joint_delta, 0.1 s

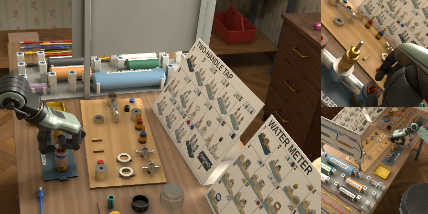R joints 0 -12 118 15 -73 -24, 476 66 76, 0 -1 -100, 91 41 -1, 19, tips 22 29 129, 23 82 130, 8 53 86, -13 49 77. Torso joints 757. Base. Camera 620 -978 929, 10 83 -55, 99 -6 9

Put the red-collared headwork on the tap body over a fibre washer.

R500500500500500500499t500501500i500500501m500500503r500500503 B500500500
